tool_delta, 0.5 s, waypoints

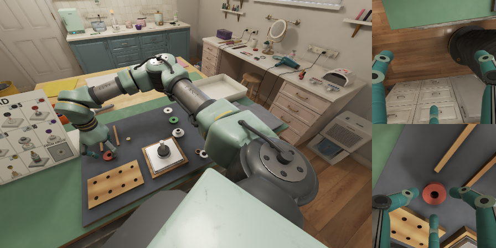R -327 493 332, 0 100 0, 82 0 58, 60, tips 0 -38 147, 33 19 147, -33 19 147. L -489 292 -140, 0 100 0, 63 0 77, 142, tips 0 82 147, 71 -41 147, -71 -41 147. Base. Head -51 45. Camera 553, 0 71 71, 100 0 0

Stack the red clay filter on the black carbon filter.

R501500526500500500501t500500500i500500500m500500500 L500500500 B500500500
